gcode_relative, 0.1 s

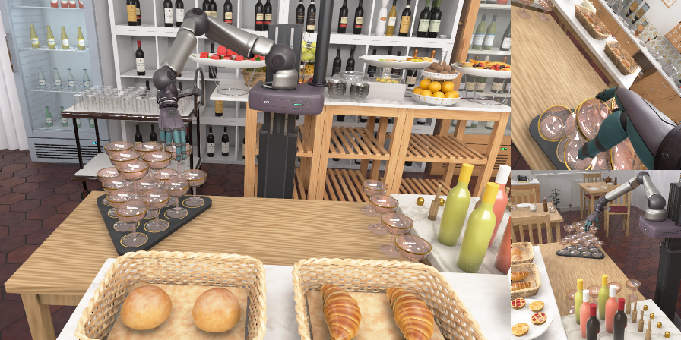R 451 -271 215, 2 1 -100, 87 50 2, 96, tips 15 -12 123, 23 106 124, 6 106 126, -10 40 66, -21 39 59. Base. Camera 1530 151 639, -91 -14 -39, -17 98 4

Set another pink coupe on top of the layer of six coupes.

G91 G1 X0.2 Y1.0 Z8.3
